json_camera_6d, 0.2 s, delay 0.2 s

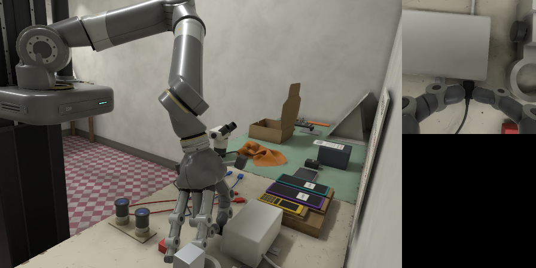R 38 201 567, 26 96 9, -52 22 -82, 9, tips 0 -17 159, 30 126 155, 0 15 160, -30 126 155. Camera 1146, 7 -96 -28
{"arm": {"position": [0.038, 0.201, 0.567], "rotation": [0.811, -0.168, -0.560, -0.522, 0.223, -0.823], "gripper": 0.009, "thumb": [0.000, -0.017, 0.159], "index": [0.030, 0.126, 0.155], "middle": [0.000, 0.015, 0.160], "ring": [-0.030, 0.126, 0.155]}}

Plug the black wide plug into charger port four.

{"arm": {"position": [0.040, 0.202, 0.565], "rotation": [0.809, -0.171, -0.562, -0.524, 0.222, -0.822], "gripper": 0.000, "thumb": [0.000, -0.008, 0.154], "index": [0.030, 0.126, 0.156], "middle": [0.000, 0.001, 0.153], "ring": [-0.030, 0.126, 0.155]}}
